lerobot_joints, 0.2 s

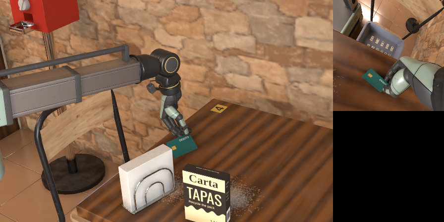R joints -72 84 166 166 -4 -77 -96, 333 692 39, 67 -5 -74, -72 22 -66, 10, tips 16 32 124, 22 57 125, 4 57 124, -13 53 122. Torso joints 577. Camera 1129 -409 867, -54 69 -48, 81 58 -7
{"j1.pos": -71.5, "j2.pos": 84.4, "j3.pos": 165.7, "j4.pos": 165.7, "j5.pos": -3.9, "j6.pos": -77.3, "j7.pos": -96.0, "grip.pos": 10, "thumb_x.pos": 15.7, "thumb_y.pos": 31.9, "thumb_z.pos": 123.8, "index_x.pos": 21.6, "index_y.pos": 56.5, "index_z.pos": 125.2, "middle_x.pos": 4.4, "middle_y.pos": 57.1, "middle_z.pos": 123.7, "ring_x.pos": -12.5, "ring_y.pos": 52.9, "ring_z.pos": 121.7, "t1.pos": 576.8}

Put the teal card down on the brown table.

{"j1.pos": -72.5, "j2.pos": 85.6, "j3.pos": 165.4, "j4.pos": 165.4, "j5.pos": -4.0, "j6.pos": -78.6, "j7.pos": -95.1, "grip.pos": 26, "thumb_x.pos": 15.2, "thumb_y.pos": 26.9, "thumb_z.pos": 123.8, "index_x.pos": 21.6, "index_y.pos": 64.5, "index_z.pos": 125.2, "middle_x.pos": 4.4, "middle_y.pos": 64.2, "middle_z.pos": 124.8, "ring_x.pos": -12.5, "ring_y.pos": 64.1, "ring_z.pos": 121.7, "t1.pos": 576.9}
